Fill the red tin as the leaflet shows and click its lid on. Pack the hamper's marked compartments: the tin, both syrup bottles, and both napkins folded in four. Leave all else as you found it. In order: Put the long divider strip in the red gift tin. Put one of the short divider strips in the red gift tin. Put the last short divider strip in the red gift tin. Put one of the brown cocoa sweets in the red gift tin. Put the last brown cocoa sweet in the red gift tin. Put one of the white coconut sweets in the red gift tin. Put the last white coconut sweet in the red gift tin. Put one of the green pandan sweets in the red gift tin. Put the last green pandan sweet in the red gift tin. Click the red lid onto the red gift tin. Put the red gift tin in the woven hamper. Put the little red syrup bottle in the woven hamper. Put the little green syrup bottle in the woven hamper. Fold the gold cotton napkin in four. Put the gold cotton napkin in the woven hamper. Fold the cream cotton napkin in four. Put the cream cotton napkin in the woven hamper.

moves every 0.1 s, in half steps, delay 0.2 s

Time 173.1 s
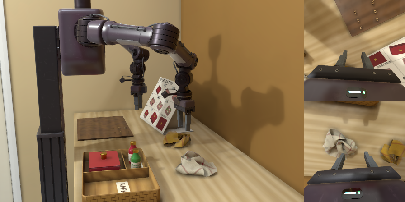C511 R534603618500600500464500593060e510504555 L483602713500600500531500595045e446501768

hold
hold
hold
hold
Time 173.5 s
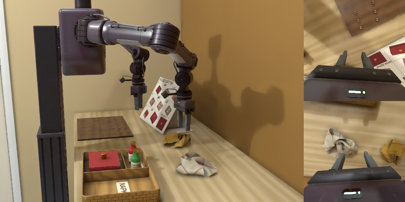C511 R534603618500600500464500593060e510504554 L482602713500600500531500595045e446500768

hold
hold
R496502509500492500496
R496506519500484500500
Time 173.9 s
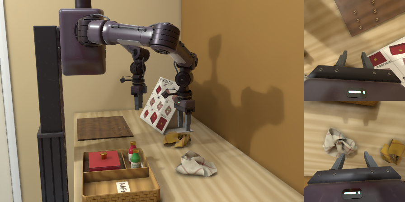C511 R534603618500600500464500593060e510504555 L483602713500600500531500595045e446500768

R493510530500476500500
R493514537500470500500
R493516541500466500500
R491514543500466500496
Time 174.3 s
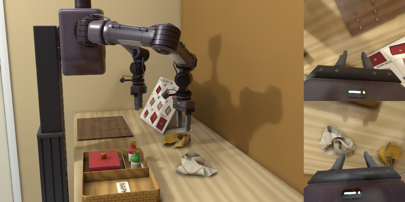C511 R533605623500600500451500587057e512506560 L482602713500600500531500595045e446500768

R493514541501466498500
R493514541501466498496
R494514540500466500500
R494514540500468500496e510502549
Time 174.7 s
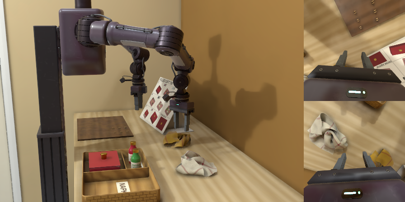C511 R532608632500600500433500574052e514507567 L483602713500600500531500595045e446500768

R494514540500468500500e508502550
R493514541500466500496e507500549
R491514540500466500500e503508547
R494512540501466498496e502508546
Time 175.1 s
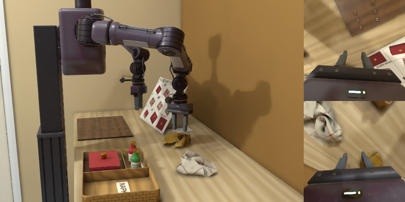C511 R532611641500600500416500555044e516508577 L482602713500600500531500595045e446500768

R494514540501468498500e501504547
R494516540500466500496
R493516537500466500500
R493518534500470500496
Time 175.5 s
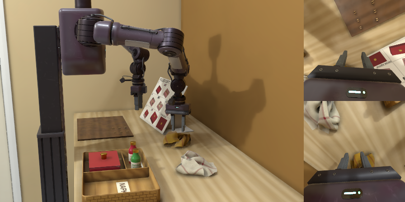C511 R530615650500600500405500531036e517509587 L482602713500600500531500595045e446500768

R493524530501480498500
R493528524501492498497
R493532520500498500500
R493532517
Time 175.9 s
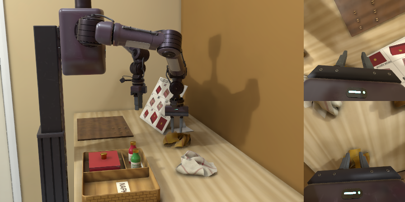C511 R529620659500600500400500509025e516512598 L482602713500600500531500595045e446500768

R493526513
R494520508
hold
R498502499
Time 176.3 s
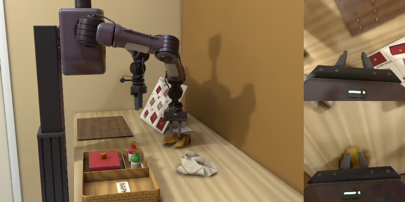C511 R528626663500600499400500509025e514516602 L482602713500600500531500595045e446500768

hold
hold
hold
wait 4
R500512497
